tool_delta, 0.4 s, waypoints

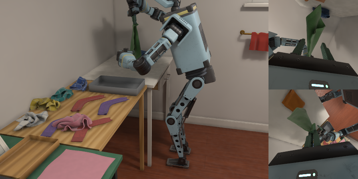R -1 288 2366, 11 91 -39, 64 -37 -67, 5. L -46 502 2201, 31 4 95, -95 0 31, 55. Base. Camera 1489, -1 36 93, 100 2 0

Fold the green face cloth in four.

R500500500500500500498 L500499504500500500497 B500500500
